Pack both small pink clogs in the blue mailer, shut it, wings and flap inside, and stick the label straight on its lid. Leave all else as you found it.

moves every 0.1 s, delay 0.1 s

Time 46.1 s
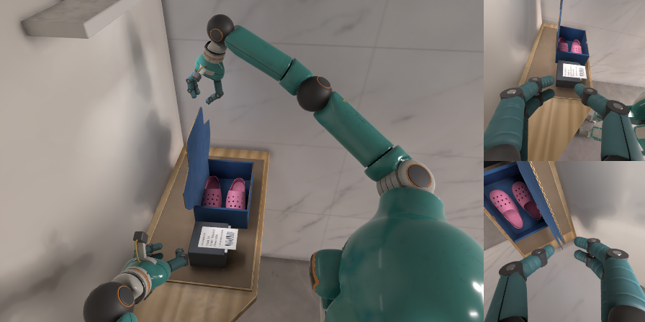C540 R472628482469593520418463544029t500476645i512523647m488523647e552609446 L461657360516554583599489487030t500524645i512477647m488477647e482637247

R505542538500491503500e515524525 L503496565497497510500
R500550529501484502500e513529523 L504497565488494512500
R496549519502480502500 L504496564481492514500
R494546510503479502500 L503499562475490516500
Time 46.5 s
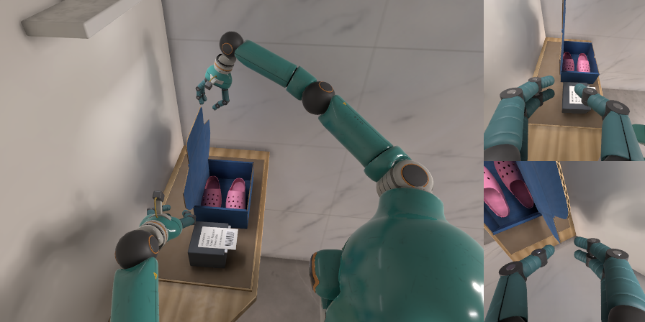C540 R473647497462591515413460529030t500476645i512523647m488523647e557620455 L461656387505561579600503492030t500524645i512477647m488477647e475627273

R495534504503483501500 L501503555473490516500
R497520501502489500500 L499506546475490514500
R498509499501495500500 L498506532482493510500
L498504518489495506500
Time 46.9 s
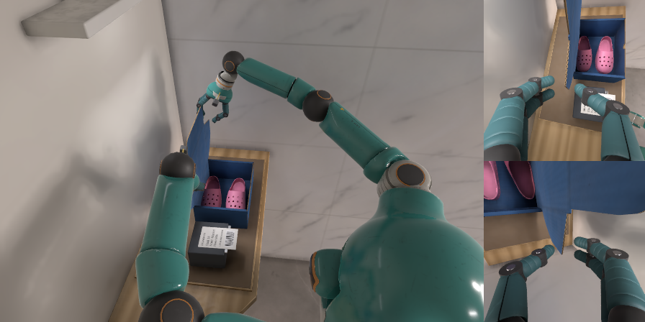C540 R471659499459591510410458509030t500476645i512523647m488523647e558626458 L461658409482584552598522499030t500524645i512477647m488477647e480615307

L498502507
hold
hold
hold
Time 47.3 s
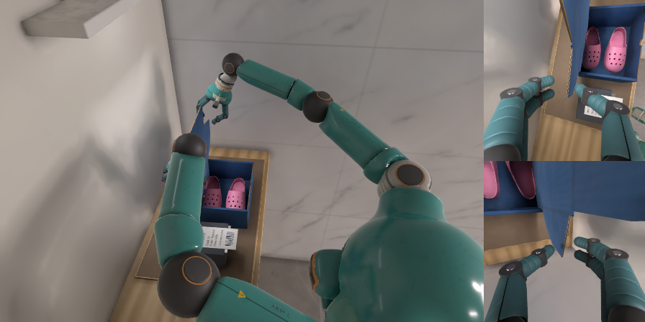C540 R471660498459591510410458508030t500476645i512523647m488523647e558626458 L461659412477586545597525501030t500524645i512477647m488477647e482614311

R499504501 L501504501
R498510501 L502511501
R498519501 L503520501
R499524501500501500500 L502525501500499500500
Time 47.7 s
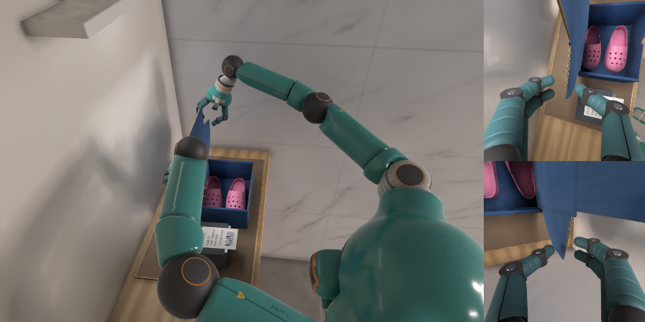C540 R470664499459591510410458508030t500476645i512523647m488523647e558628458 L461664413477586546597525501030t500524645i512477647m488477647e481616311

R500522501 L501529501
R500516501 L501528501
R500508500 L500521500
L499514499
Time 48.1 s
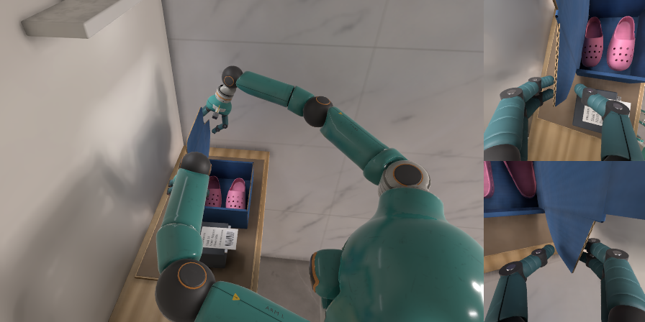C540 R470671499459591510410458509030t500476645i512523647m488523647e560632460 L462675413477586545597525502030t500524645i512477647m488477647e479621312

L500506499
hold
L500500500
Rt500503500i500496500m500496500 Lt500496500i500504500m500505500
Rt500504500i500495500m500495500 Lt500495500i500505500
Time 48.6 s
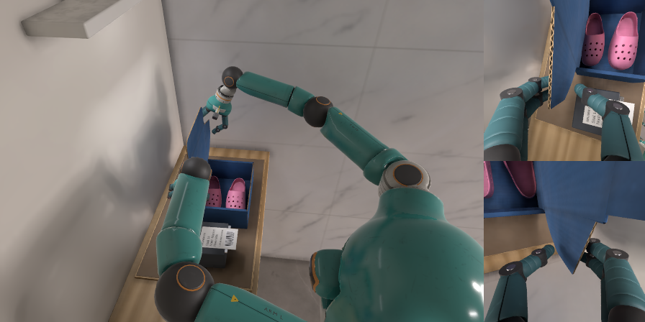C540 R470671499459591510410458509029t500476645i512523647m488523647e560632460 L462676413477586545597525502030t500524645i512477647m488477647e479622311

Li500505500m500506500
Rt500504500i500495500m500495500 Lt500495500i500505500m500506500
Rt500504500i500495500m500495500 Lt500495500i500505500m500506500
Rt500504500i500495500m500495500 Lt500495500i500505500m500506500
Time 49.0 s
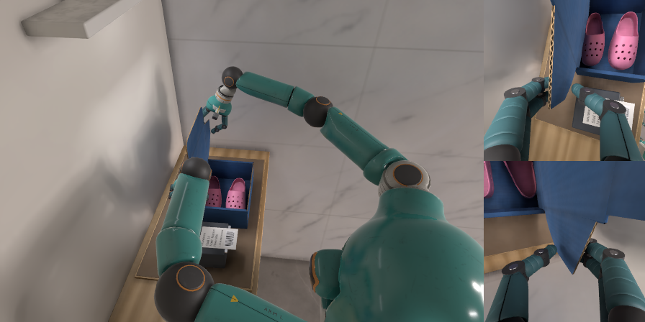C540 R470671499459591510410458509021t500480645i512518647m488518647e560632460 L462676413477586545597525502019t500519645i512482647m488483647e479622311

Rt500504500i500495500m500495500 Lt500495500i500505500m500506500
Rt500504500i500495500m500495500 Lt500495500i500505500m500506500
Rt500504500i500495500m500495500 Lt500495500i500505500m500506500
Rt500504501i500495500m500495500 Lt500495500i500505500m500506500
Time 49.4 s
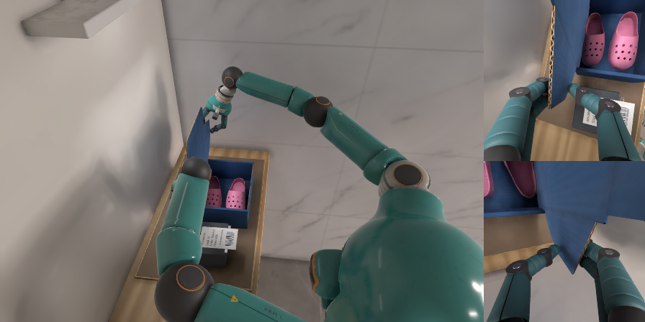C540 R470671499459591510410458509010t500485645i512512647m488512647e560632460 L462676413477586545597525502007t500513645i512488647m488490647e479622311

Rt500504501i500495500m500495500 Lt500495500i500505500
Rt500504500i500495500m500495500 Lt500501500i500505500m500501499
Ri500499500 Lt500496498i500503498m500506497
R500501500t500505497i500496498m500496498 Lt500491495i500506496m500509495
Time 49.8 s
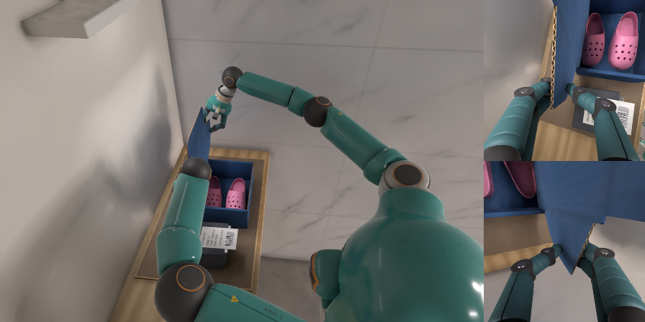C540 R470671499459591510410458509001t500489646i512508647m488507647e560632460 L462676413477586545597525502001t500511646i512492647m488493648e479622311

Rt500510495i500493496m500493496 Lt500486493i500508495m500511495
Rt500513494i500490495m500491495 Lt500487494
Li500507497
Rm500491496
Ri500490496
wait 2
